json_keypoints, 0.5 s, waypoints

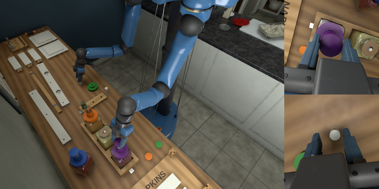R 522 -367 927, 33 -8 -94, -25 -97 0, 42. L 649 321 1130, 34 5 -94, 14 -99 0, 43. Base. Camera 804 640 1913, -43 -45 -78, -74 68 1
{"right": {"points": [481.9, -357.1, 1040.2, 529.3, -337.4, 927.5, 513.8, -397.0, 927.4]}, "left": {"points": [608.1, 314.6, 1242.7, 653.4, 289.6, 1130.0, 644.5, 351.5, 1130.1]}, "base": [0.0, 0.0, 0.000]}

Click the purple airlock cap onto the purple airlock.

{"right": {"points": [480.7, -360.9, 1034.2, 528.1, -341.7, 921.4, 512.6, -401.3, 921.5]}, "left": {"points": [608.7, 314.7, 1241.6, 653.0, 295.7, 1128.9, 645.9, 345.4, 1128.9]}, "base": [0.1, 0.2, 0.000]}
